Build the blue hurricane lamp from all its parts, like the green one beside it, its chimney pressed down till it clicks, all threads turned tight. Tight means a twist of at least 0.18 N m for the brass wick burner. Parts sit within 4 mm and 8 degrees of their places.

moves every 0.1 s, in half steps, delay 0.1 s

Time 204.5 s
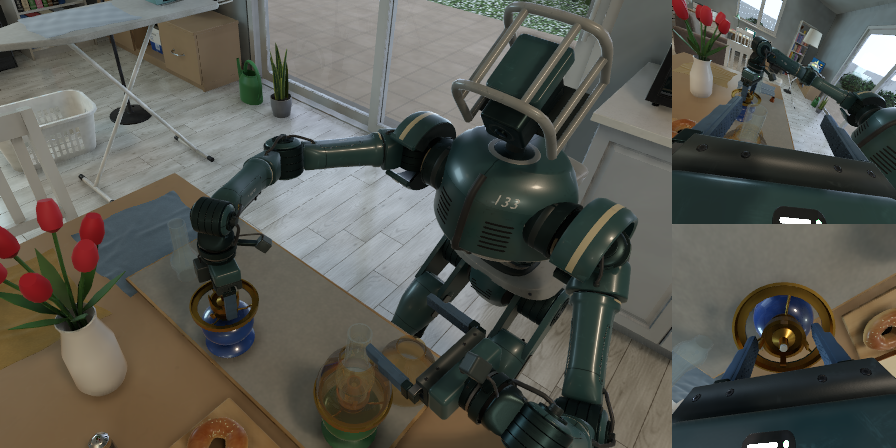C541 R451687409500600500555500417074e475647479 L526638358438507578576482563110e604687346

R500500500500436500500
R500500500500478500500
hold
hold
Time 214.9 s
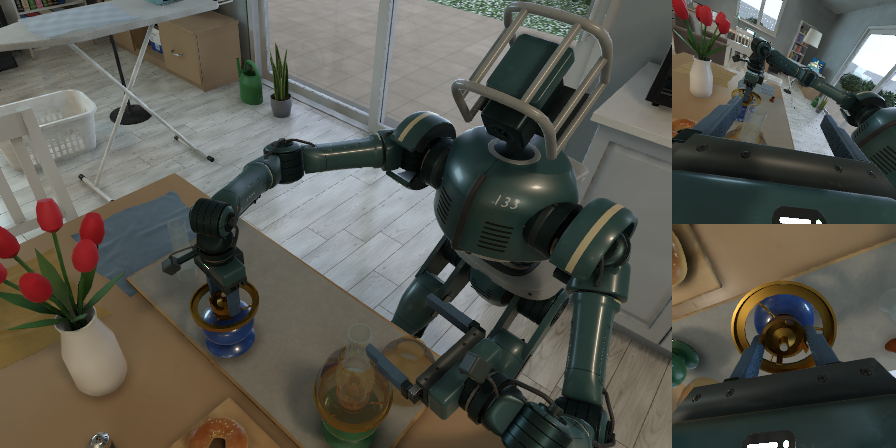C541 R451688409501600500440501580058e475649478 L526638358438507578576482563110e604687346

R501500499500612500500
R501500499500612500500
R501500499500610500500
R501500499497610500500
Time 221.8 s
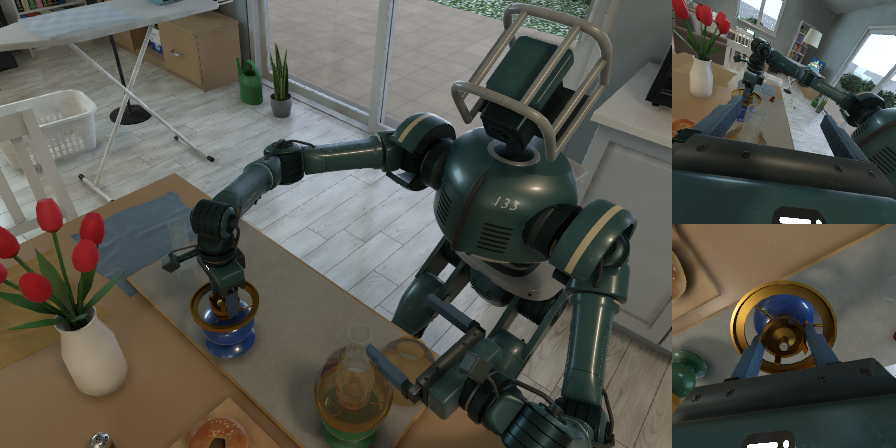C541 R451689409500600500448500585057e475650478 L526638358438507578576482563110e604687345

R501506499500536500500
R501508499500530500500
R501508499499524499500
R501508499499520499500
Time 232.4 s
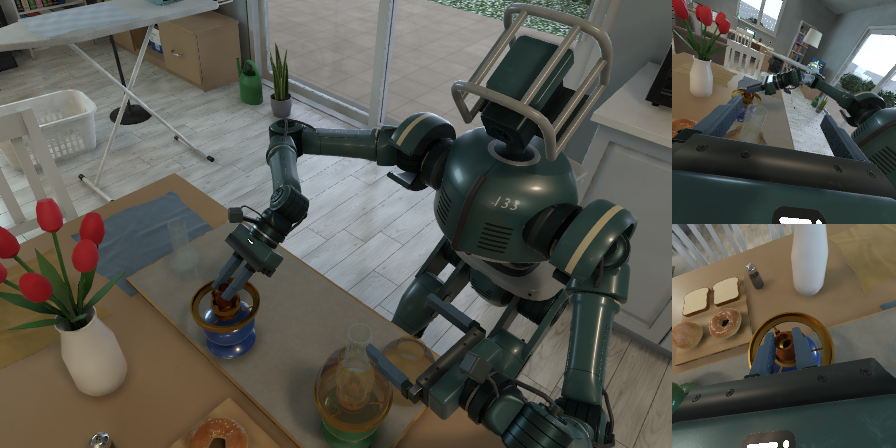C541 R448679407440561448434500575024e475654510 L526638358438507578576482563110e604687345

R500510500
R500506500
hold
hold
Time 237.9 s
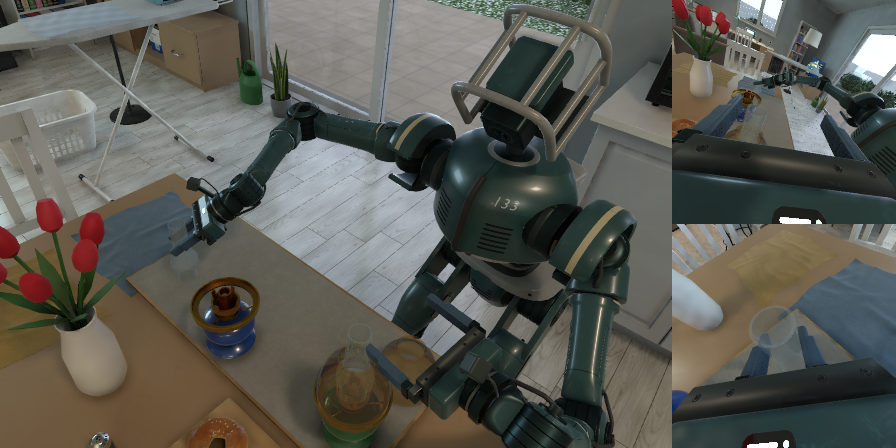C541 R411691453421557476471500596039e484654535 L526638358438507578576482563110e604687345

R501484499
R507470493500498500500
R512458484500494500500
R520446470500488500500
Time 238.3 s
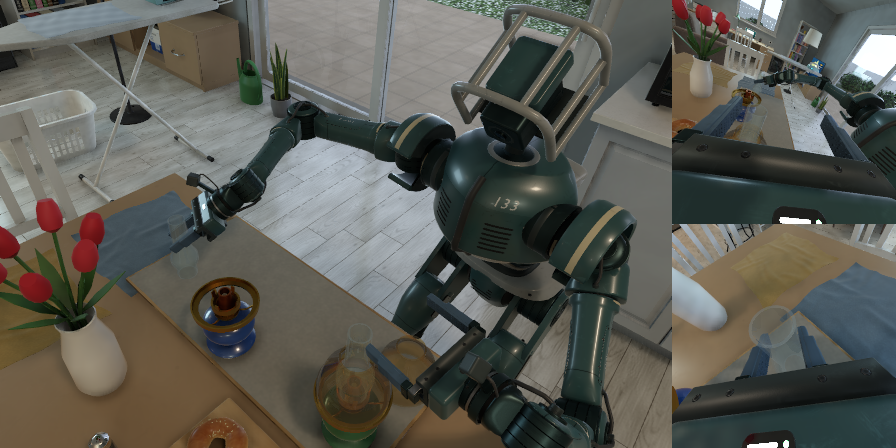C541 R412687452422558475470500595039e484654535 L526638358438507578576482563110e604687345

R531440455500482500500
R542436441500476500500
R549434434499472501500
R552436431499470501500
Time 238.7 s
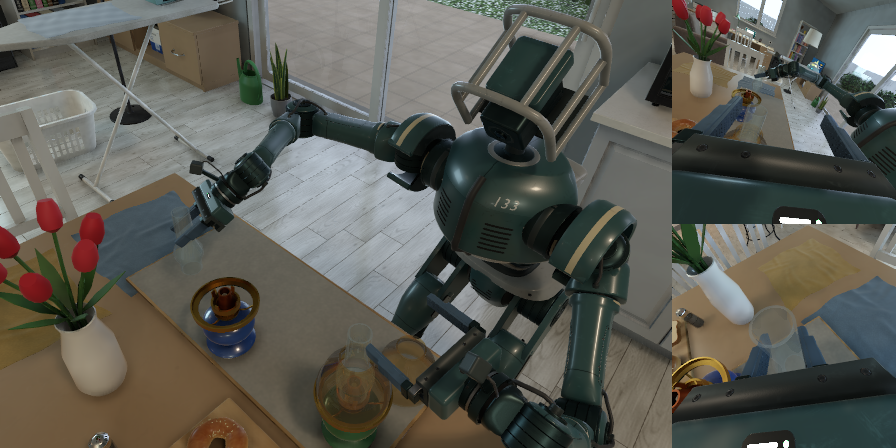C541 R420673441427558464456500590039e483651533 L526638358438507578576482563110e604687345

R552436431500470500500e487480473 Le499500501
R552434431500470500500
R552434431500470500500
R555438428500470500500
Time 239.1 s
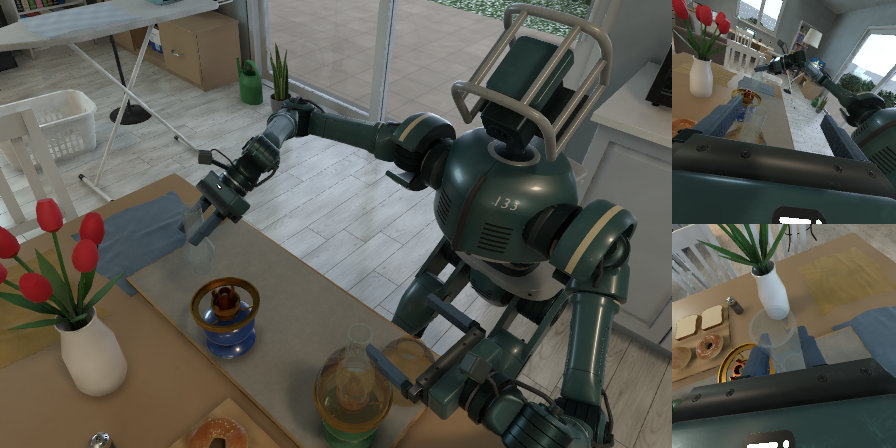C541 R432659426437557448436500577039e480648527 L526638358438507578576482563110e604687346

R553446426500470500500
R550462432500472500500
R544476439499478501500
R533494457499484501500e494492472
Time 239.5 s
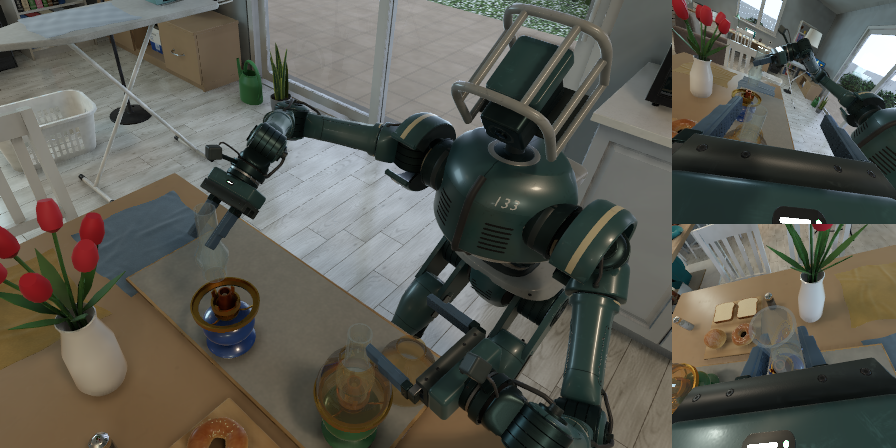C541 R443649410449558436421500562039e476644517 L526638358438507578576482563110e604687346

R523506470500488500500e497496486
R512512484e498500493
R503512494500498500500
R500508500
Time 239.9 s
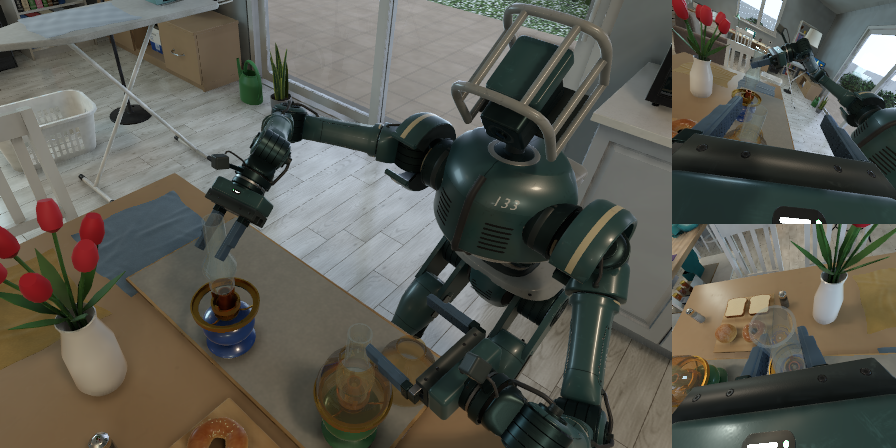C541 R447650404454557432417500556039e475644513 L526638358438507578576482563110e604687346

hold
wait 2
R501502501
R503504500
R501508499
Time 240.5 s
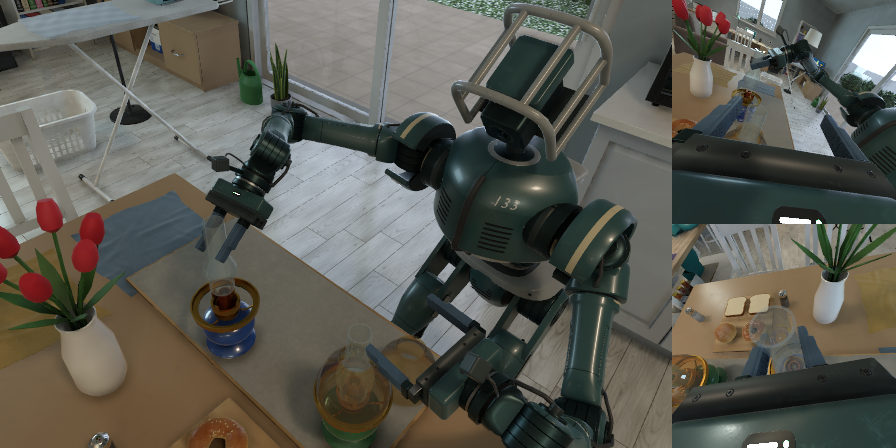C541 R447651405454557432417499556039e475644513 L526638358438507578576482563110e604687346

R501510499
R500512500
R500512500
R500510500
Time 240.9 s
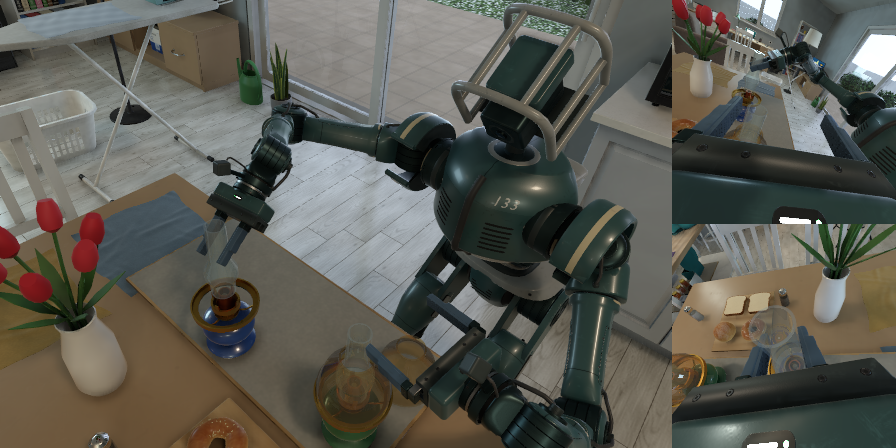C541 R448653404454558432417499556039e475645514 L526638358438507578576482563110e604687346

R501510501
R501512501
R500512500
R500510500
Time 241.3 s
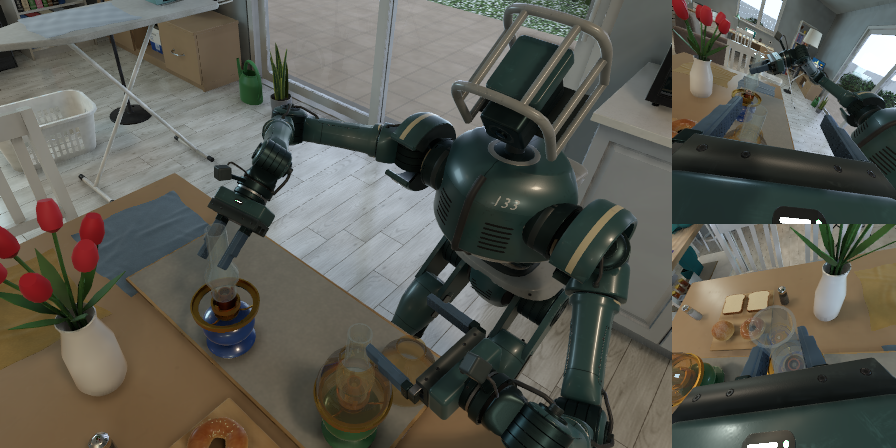C541 R448656405454557432417499556039e475646514 L526638358438507578576482563110e604687346

R500510500
R500510500
R500510500
R500510500
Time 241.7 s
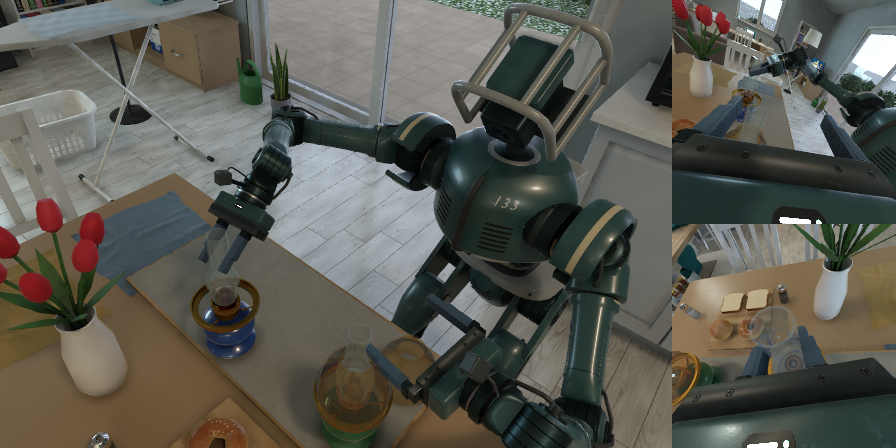C541 R447658404454557432417499556039e475647515 L526638358438507578576482563110e604687346

R501512501
R501512501
R500510500
R500510500
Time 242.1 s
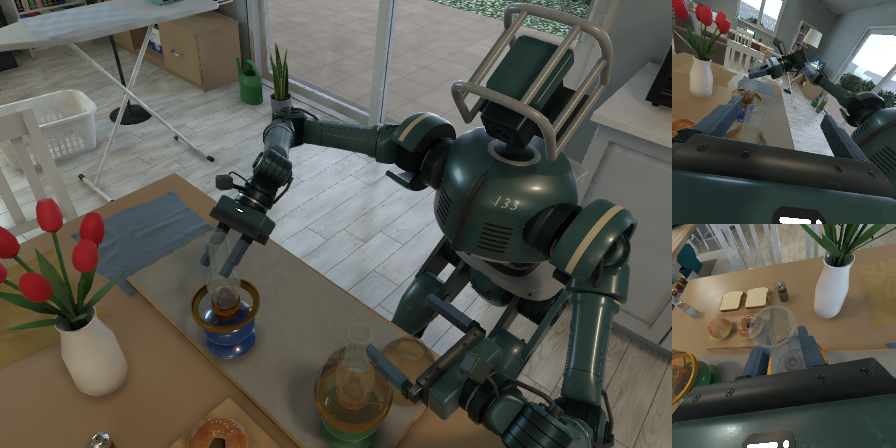C541 R448661405454557432417499556039e475648515 L526638358438507578576482563110e604687346

R500508500
R500506500
hold
R500504500
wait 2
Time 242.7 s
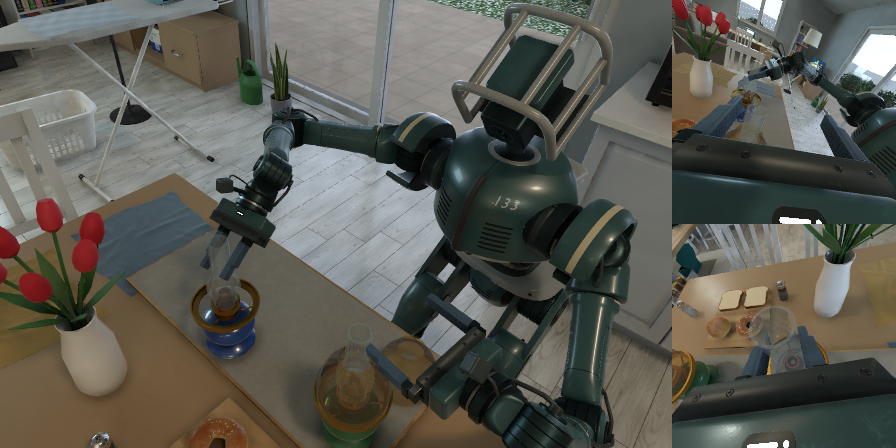C541 R448662405454557432417499556039e476649515 L526638358438507578576482563110e604687346

R500506500
R500510500
R500514500
R500520500
R500524500501498499500
R501528501
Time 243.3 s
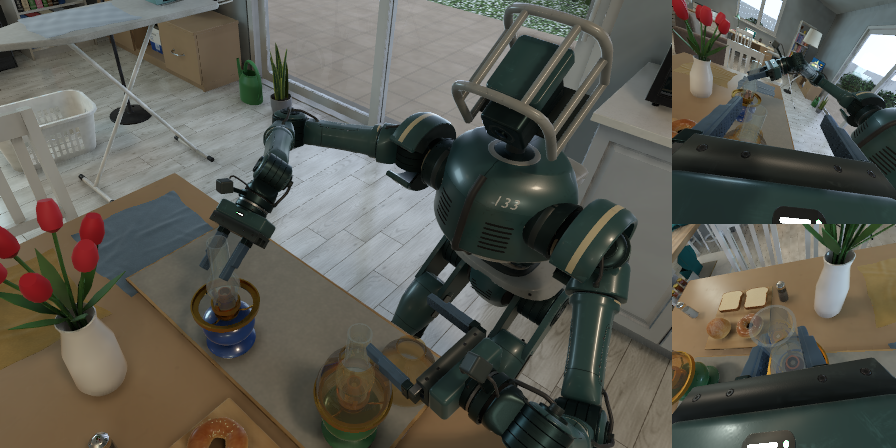C541 R447662404454556432417500556039e476649515 L526638358438507578576482563110e604687346

R500502500501500499500
hold
hold
hold
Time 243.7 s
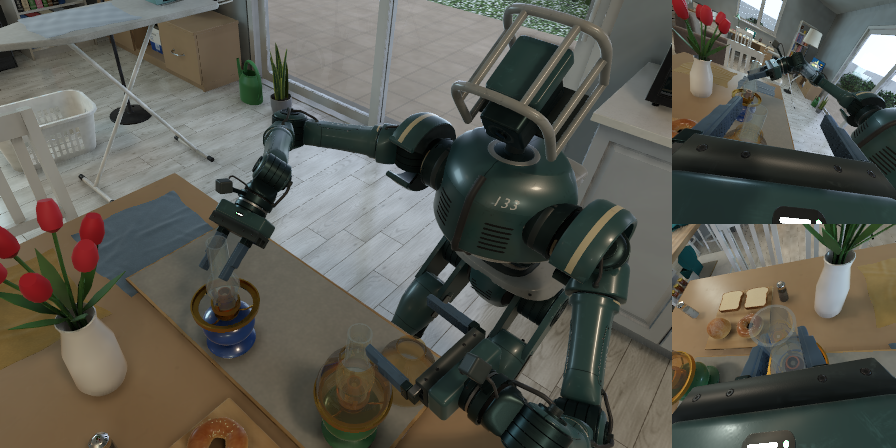C541 R447662404454556431417500556039e476649516 L526638358438507578576482563110e604687346

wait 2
R501496501
R501492501
R501492501501500499500
hold
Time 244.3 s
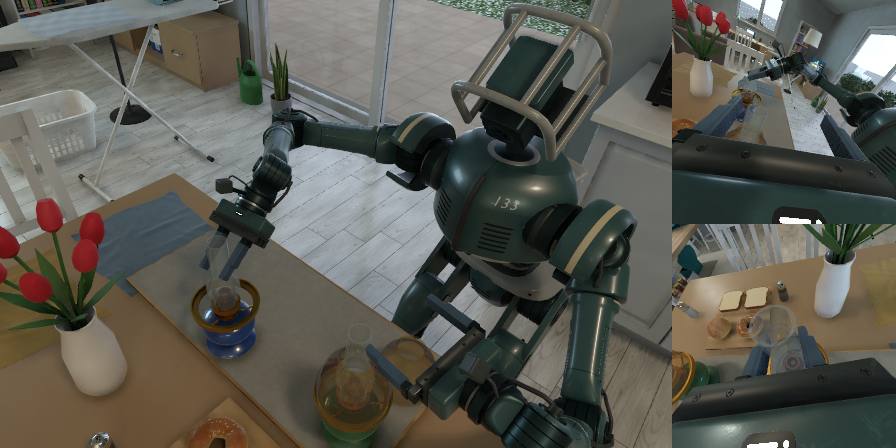C541 R447662404454557432417500556039e476649515 L526638357438507578576482563110e604687346

R503490500
hold
R501498501
hold
hold
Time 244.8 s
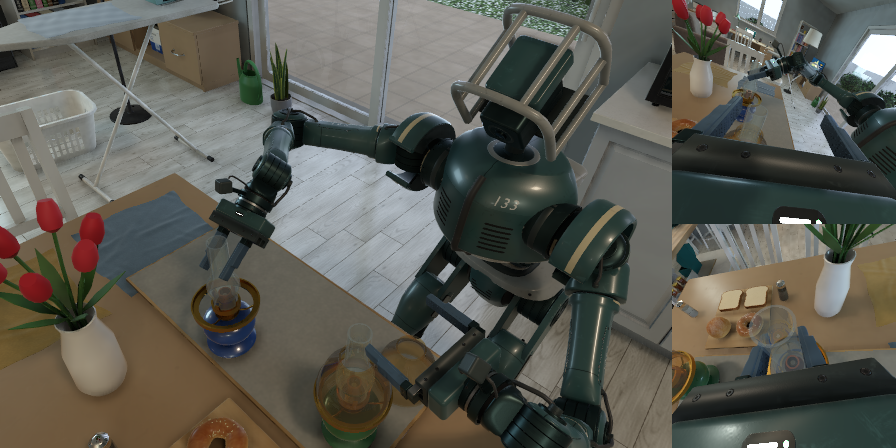C541 R447663404454557432417500556039e475649515 L526638358438507578576482563110e604687346

R500498500
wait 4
R501500501500500500518
hold
hold
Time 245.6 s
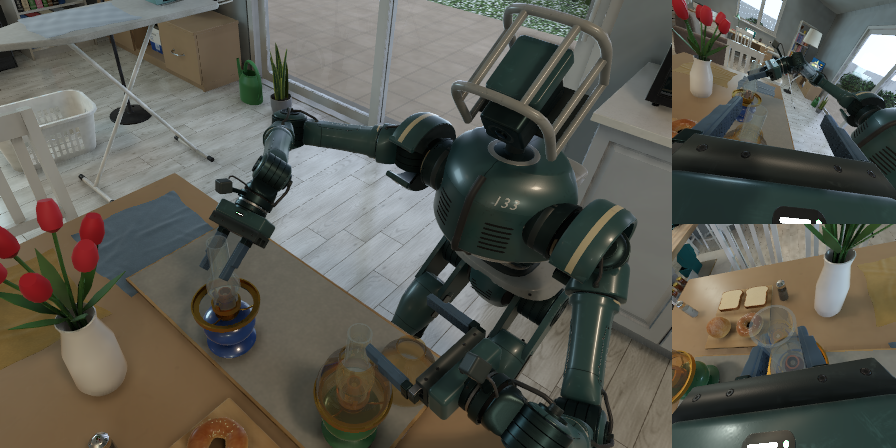C541 R447662404454557432417500556041e476649515 L526638358438507578576482563110e604687346

R500504500
hold
R503498503
R506492508
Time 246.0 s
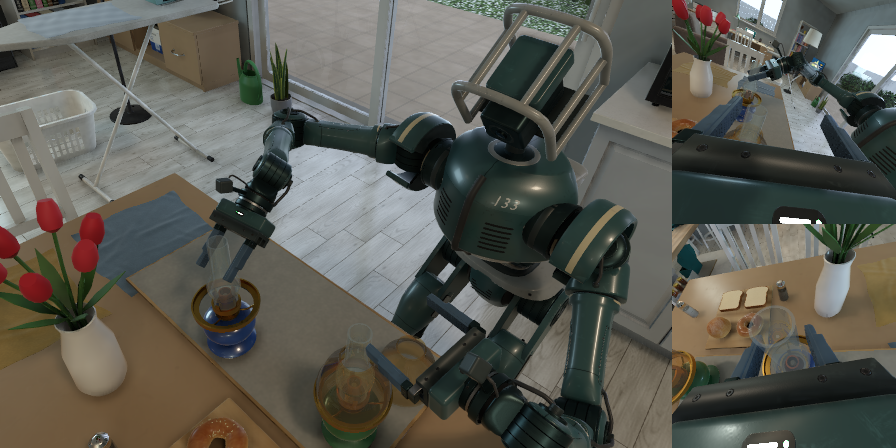C541 R447662405454557432417500556057e476649515 L526638358438507578576482563110e604687346

R512490517
R521492528
R528492537500498500500
R537492543500496500500
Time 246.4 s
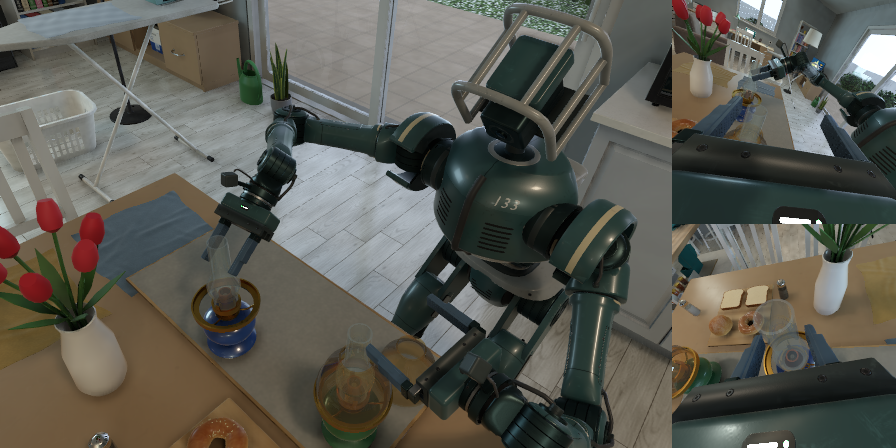C541 R450661408454557432417500556057e476648519 L526638358438507578576482563110e604687346

R546498533501492499500
R557506515501488499500
R566514494501480499500
R576520472501472499522
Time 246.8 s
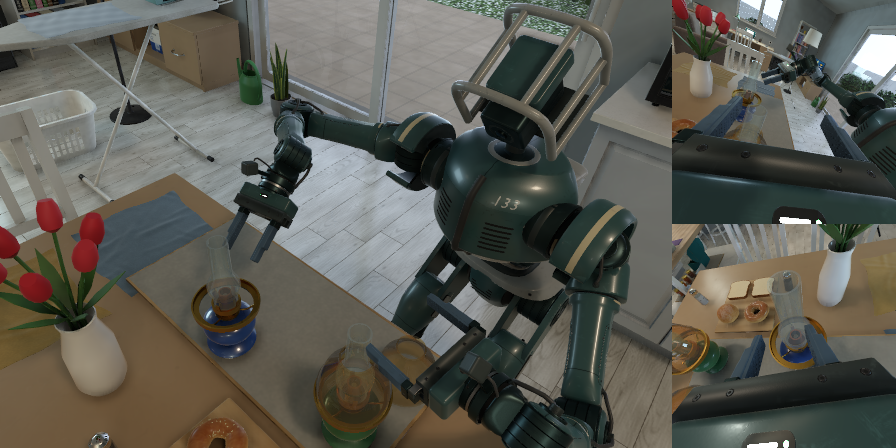C541 R460660415458557430414500551057e479648526 L526638358438507578576482563110e604687346

R580524460503468500500
R585528457503466500500e488502469
R589526458500466500500
R592524461500466500500
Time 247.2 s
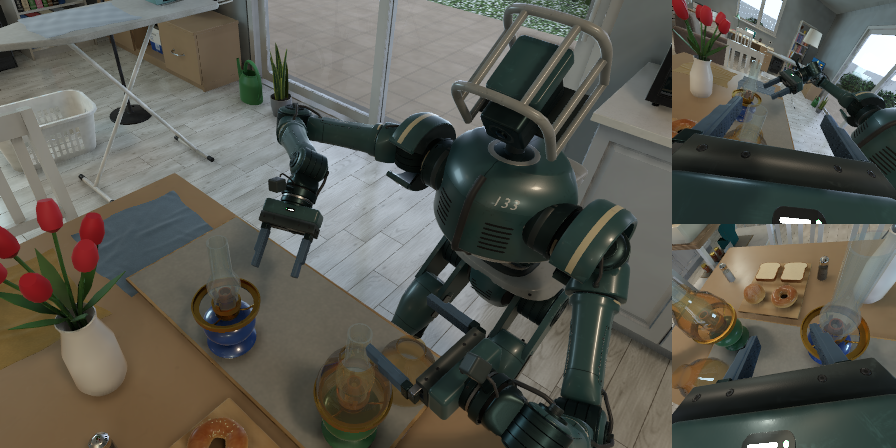C541 R477665407475559423405499530074e478650522 L526638358438507578576482563110e604687346

R592526463501466499500
R592524466501464499500
R594524471501464499500
R596524478503466500500e492506454
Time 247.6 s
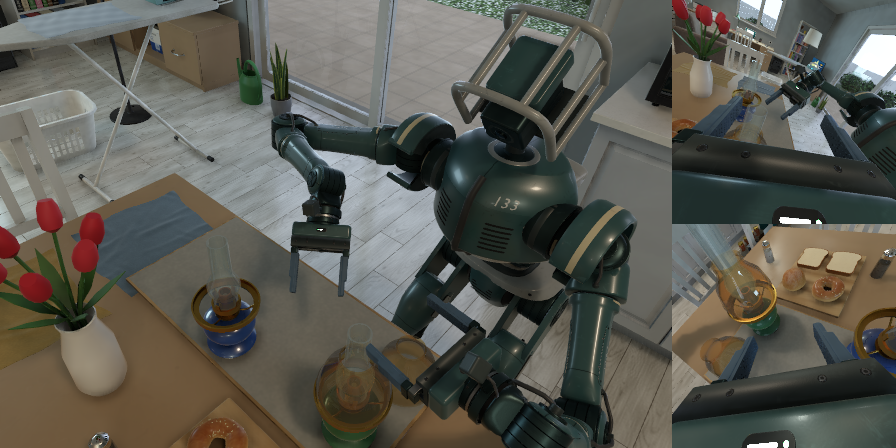C541 R498671399496559420400499504079e475652513 L526638358438507578576482563110e604687346

R596522486503466500500e493504458
R597522493501464499500e496508460
R592524496501468499500e497512459
R586526496500472500500
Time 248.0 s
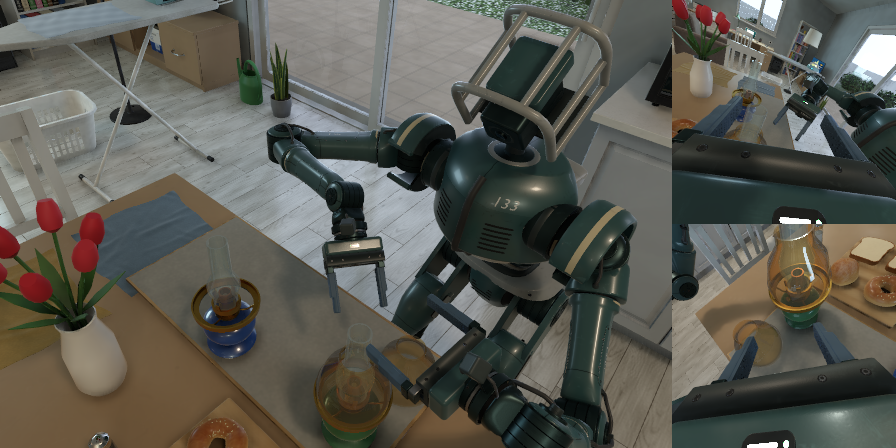C541 R519676395517561423402500478079e474654504 L526638358438507578576482563110e604687346

R571526495500476500500
R551522493501482499500
R532518492501490499500
R518514492
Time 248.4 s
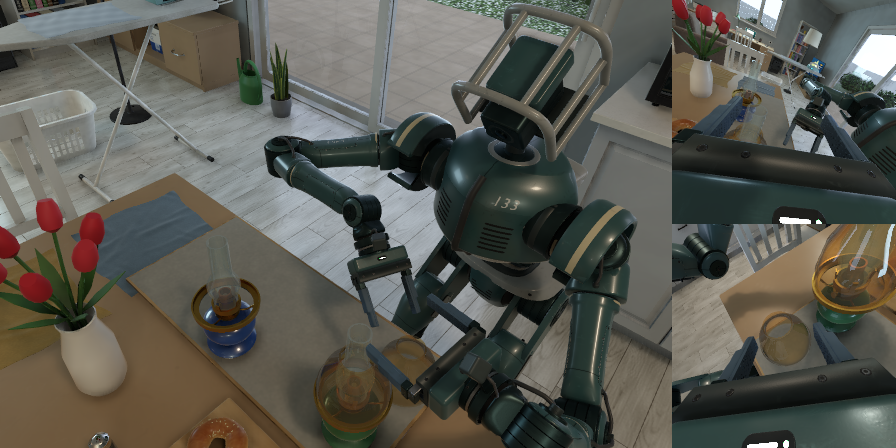C541 R534681394531561427408500461079e474657495 L526638358438507578576482563110e604687346

R505508494
hold
hold
R501500499
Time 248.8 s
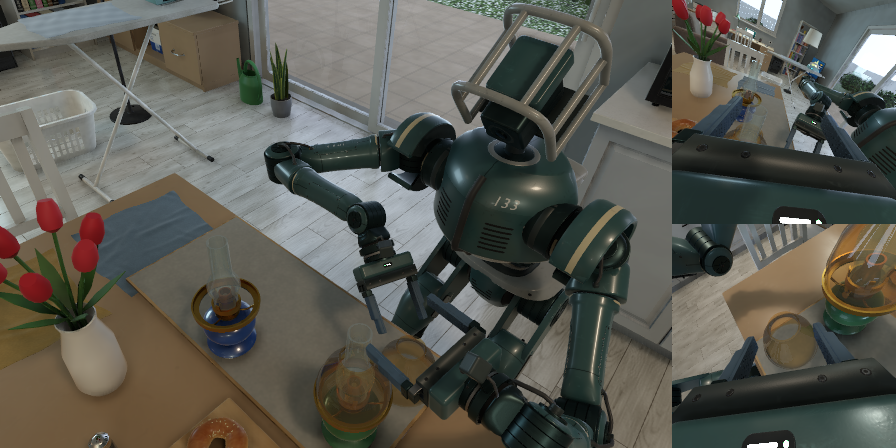C541 R537683392532561428409500459079e474659492 L526638358438507578576482563110e604687346

R505508491500498500500
R511516483501498501500
R512522476
R513526474
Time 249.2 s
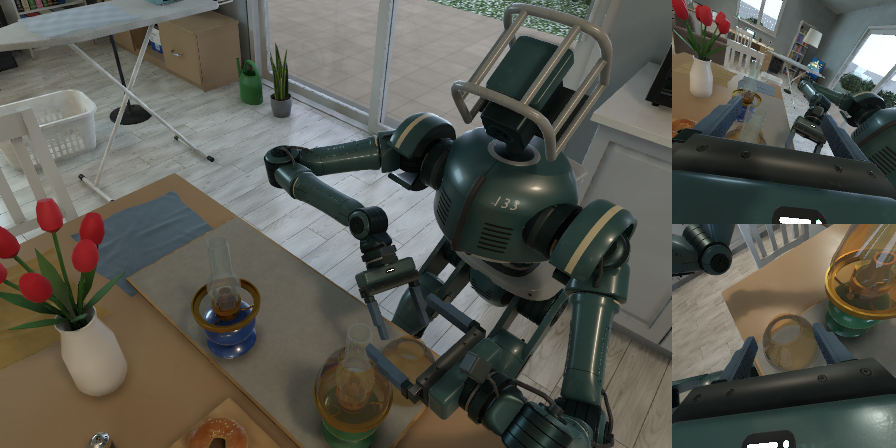C541 R538686390533562429409500458079e474660490 L526638358438507578576482563110e604687346

R512526476
R511524477e506512476
R508520483e505510483
R507514487e503508489
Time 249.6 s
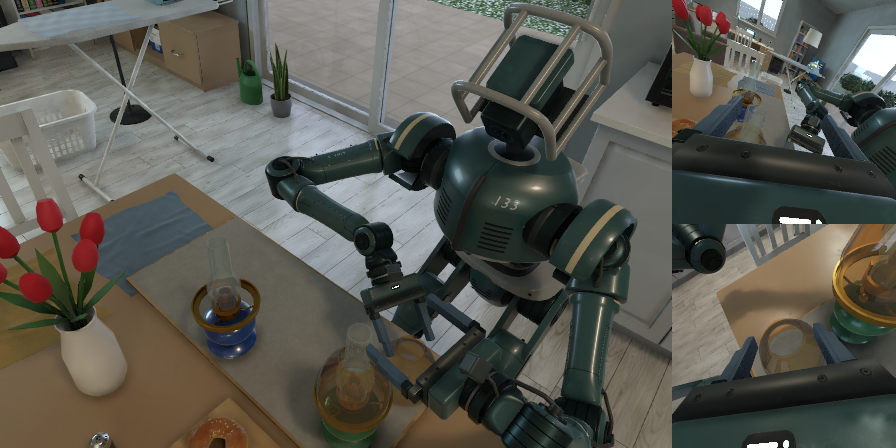C541 R541691384533562429409500459079e476664483 L526638358438507578576482563110e604687346

hold
hold
hold
R499500499500500500460
R499500499500500500460
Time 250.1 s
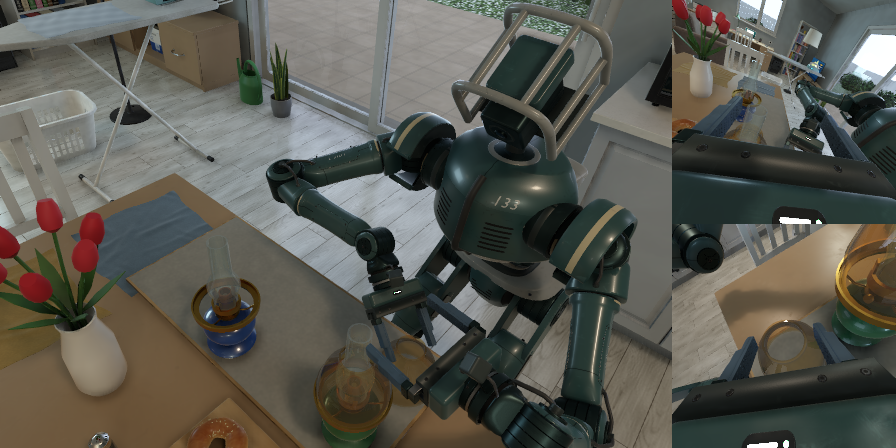C541 R541692383533562428409500459079e476665482 L526638358438507578576482563110e604687346

R500500500500500500460
R501500501500500500460
R500500500500500500460
R500500500500500500490
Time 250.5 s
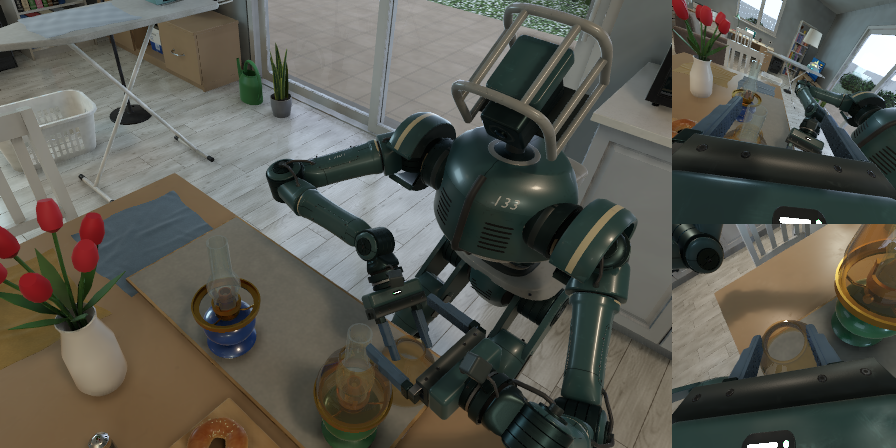C541 R541692383533562428409500459060e476665482 L526638358438507578576482563110e604687346

R500500500500500500490
R500500500500500500490
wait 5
R500494500
R499484501
R493468504499502501500
R483454512499506501500
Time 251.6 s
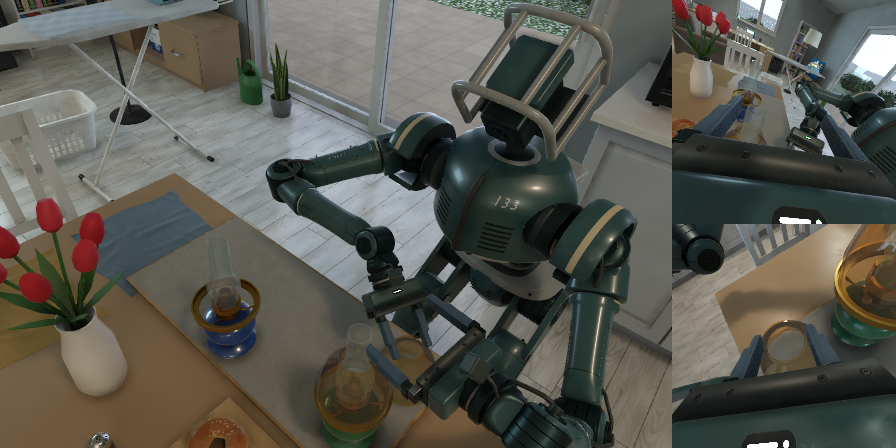C541 R541691383533562429409500459059e476664482 L526638358438507578576482563110e604687346

R470442523500510500500
R454436534500514500500
R442432541500516500500e489454564
R433434547500520500500e494456574
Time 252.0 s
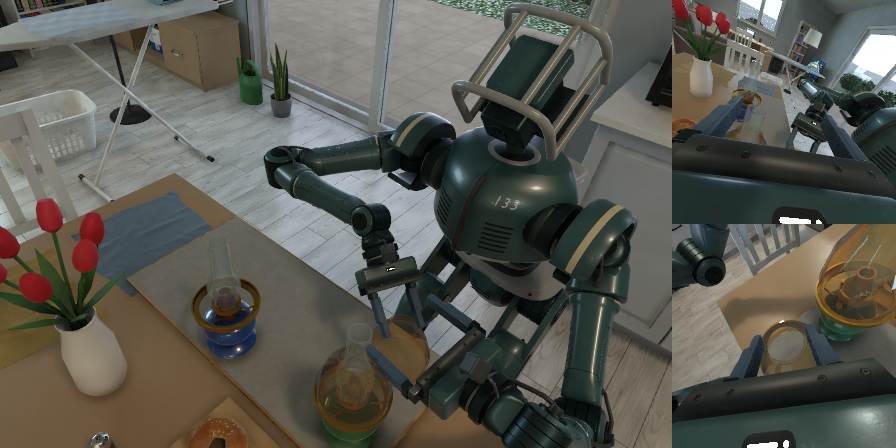C541 R535679388527562426406500465059e474657488 L526638358438507578576482563110e604687346

R431434547499522499500e501460575
R429430543499522499500
R429428532500520500500
R426426520500520503500
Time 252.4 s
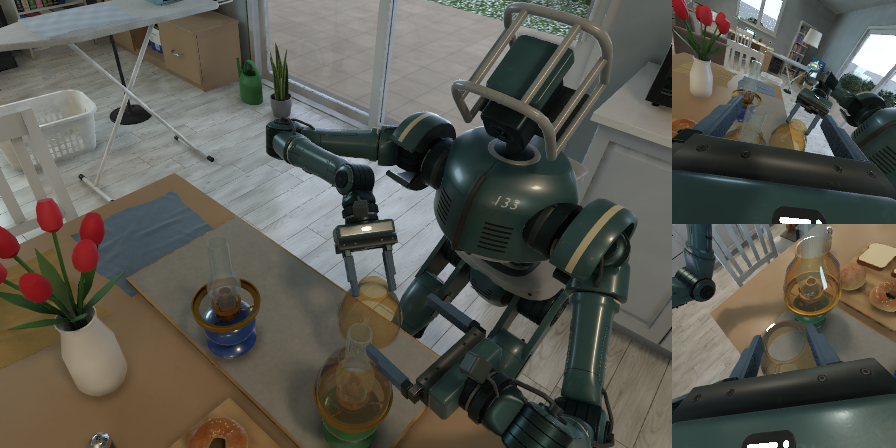C541 R520664399516562423402500480059e474648504 L526638358438507578576482563110e604687346

R425422509499522501500
R425418503500522500500
R426418499500522500500
R425414498499522501500
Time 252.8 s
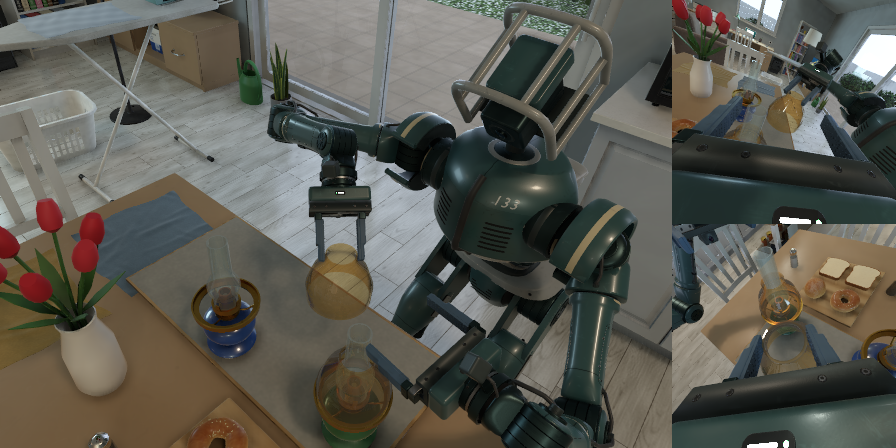C541 R504648402504562422400500495059e475641510 L526638358438507578576482563110e604687346

R425416498499522501500
R426418499499522501500e505462489
R424422499499522501500e505464489
R419430504500522500500e505468489
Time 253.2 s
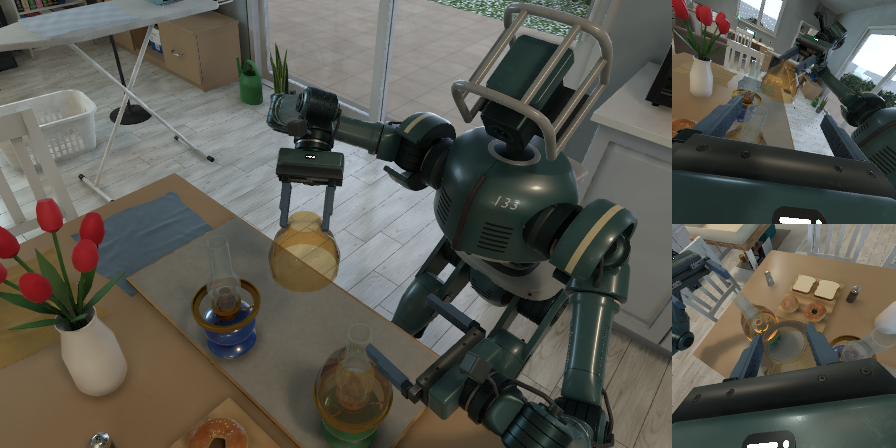C541 R488629402491562422401500512059e475634508 L526638358438507578576482563110e604687346

R411444507500522500500
R405460510499520501500
R401478511499520501500
R404490514499520501500
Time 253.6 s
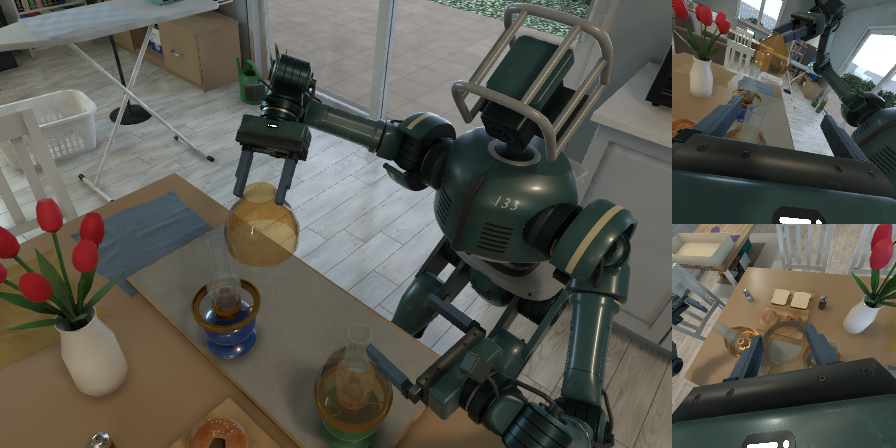C541 R469617404479562424404500527059e476629505 L526638358438507578576482563110e604687346

R420500512499516501500
R441506510500512500500
R463508507500508500500
R484506502
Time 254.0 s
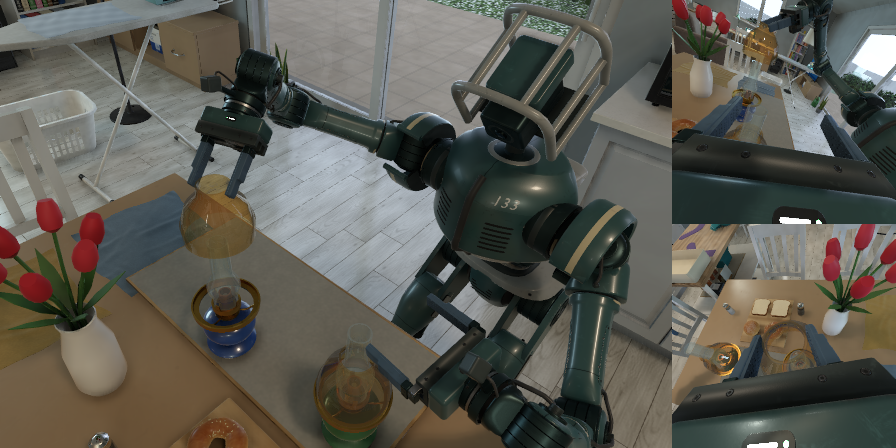C541 R451617406470562427408500539059e476629505 L526638358438507578576482563110e604687346

R494504500
hold
hold
hold
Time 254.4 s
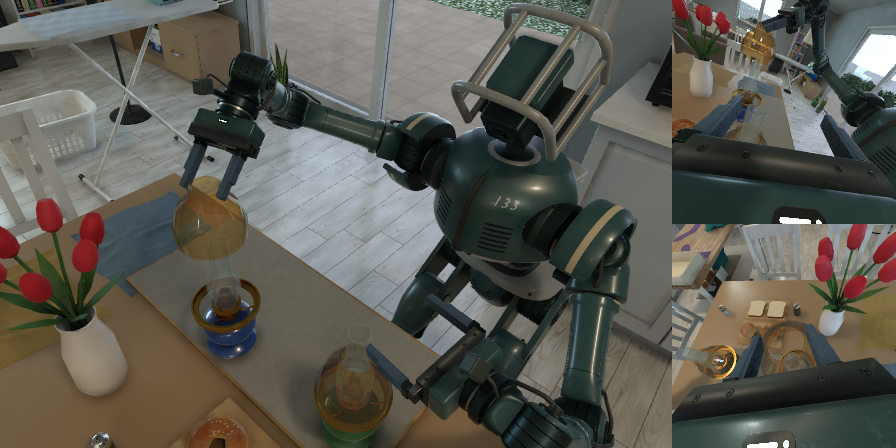C541 R449618406469562428408500540059e476630505 L526638358438507578576482563110e604687346

hold
R501528501
R501558501
R500582503501500499500
R501590501
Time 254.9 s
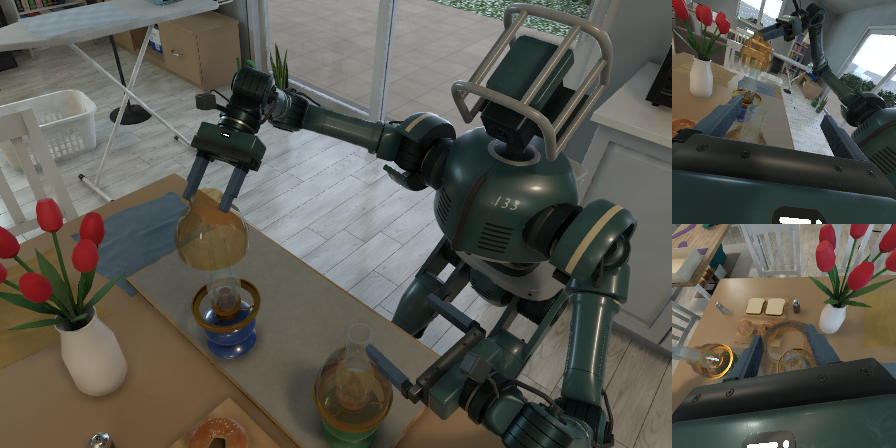C541 R449626406469562428408500540059e476633508 L526638358438507578576482563110e604687346

R503596500
R503598500e502536530
R501590501e504528525
R501580501e503524520
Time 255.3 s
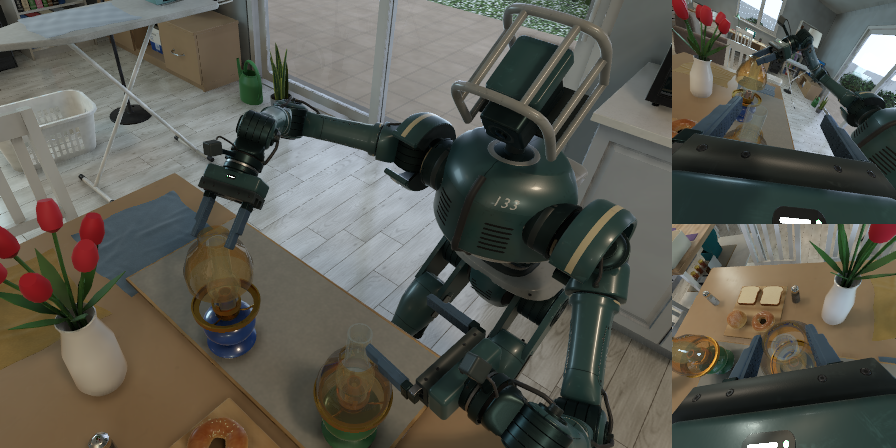C541 R449647406468562428408500540059e476642514 L526638358438507578576482563110e604687346

R501558501
R501536501
R501516501
hold
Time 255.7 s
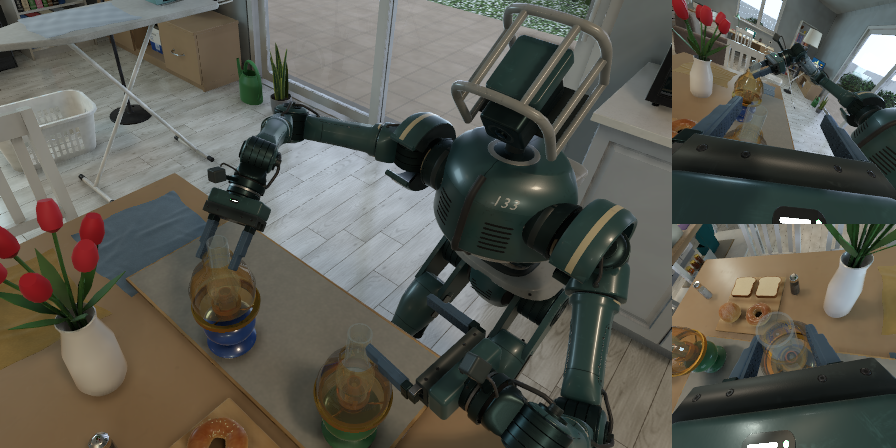C541 R449659406468562428408500540059e476646518 L526638358438507578576482563110e604687346

hold
R500498500
hold
R501502499
R501506499
R503510500
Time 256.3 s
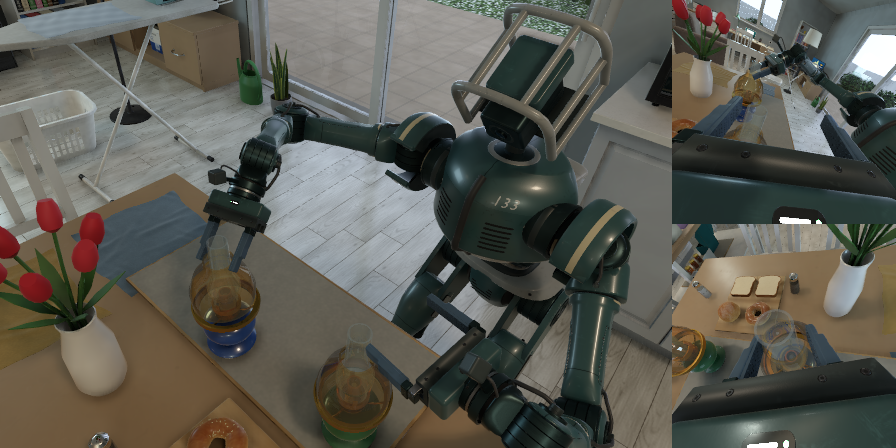C541 R449659406468562428409500540059e476647518 L526638358438507578576482563110e604687346

R503510500
R500510500
R500510500
R500510500
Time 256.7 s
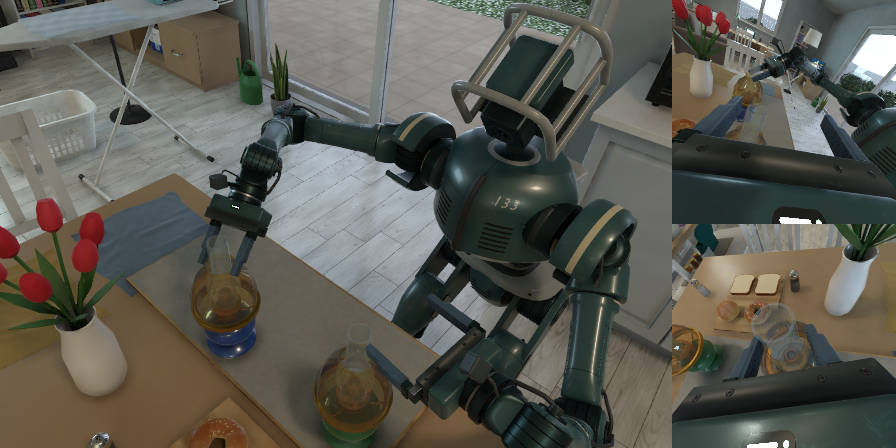C541 R449662406468562428409500540059e476647518 L526638358438507578576482563110e604687346

R501510501
R501508501
R500506500
R500504500
